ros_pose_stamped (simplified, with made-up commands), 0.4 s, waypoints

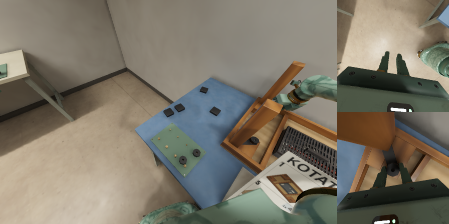R 444 -698 71, 25 -9 -96, -36 -93 0, 34. L 555 383 358, 21 5 -98, -67 -72 -18, 21. Base. Head -15 50. Camera 195 -20 545, 62 -17 -77, -26 -97 0
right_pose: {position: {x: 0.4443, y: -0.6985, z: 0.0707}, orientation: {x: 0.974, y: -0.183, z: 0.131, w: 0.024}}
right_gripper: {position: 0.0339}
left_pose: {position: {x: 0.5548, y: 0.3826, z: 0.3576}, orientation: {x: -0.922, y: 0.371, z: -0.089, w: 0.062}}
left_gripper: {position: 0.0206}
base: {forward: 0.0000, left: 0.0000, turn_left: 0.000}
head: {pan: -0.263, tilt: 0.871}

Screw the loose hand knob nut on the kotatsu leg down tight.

right_pose: {position: {x: 0.4442, y: -0.6974, z: 0.0700}, orientation: {x: 0.777, y: -0.617, z: 0.101, w: 0.074}}
right_gripper: {position: 0.0242}
left_pose: {position: {x: 0.5549, y: 0.3824, z: 0.3578}, orientation: {x: -0.922, y: 0.371, z: -0.089, w: 0.062}}
